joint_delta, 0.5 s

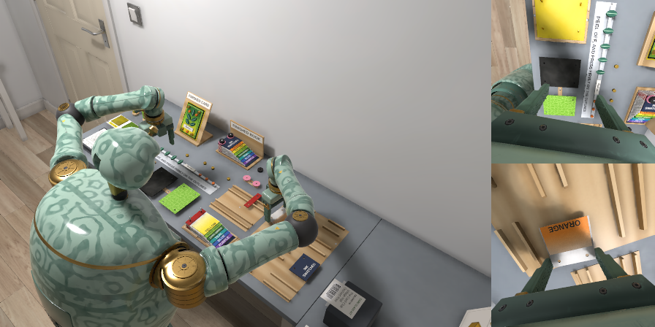R joints 104 25 -100 79 -118 97 -58, 594 -142 25, 0 -2 -100, -99 14 0, 80. L joints 108 64 -78 116 144 -129 0, 463 306 161, 1 0 -100, 99 -16 0, 88. Torso joints 212. Base. Camera -183 -674 1096, 56 49 -67, 66 -75 0

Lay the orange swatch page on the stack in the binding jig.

R564502518591519558542495 L500500500500500500500500 B500500500
